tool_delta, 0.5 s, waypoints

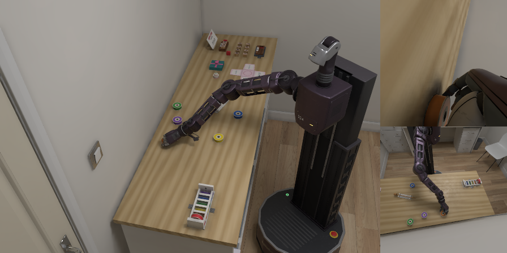R -222 1436 1492, -51 68 52, -71 0 -70, 33, tips 12 8 105, 12 72 106, 5 36 62, -8 34 55, -18 33 50. Base. Camera 2271, -4 67 74, 100 7 0

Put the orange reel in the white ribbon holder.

R484503479500504503483t501516498i502483498m500500494r500500496l501500496 B500500500
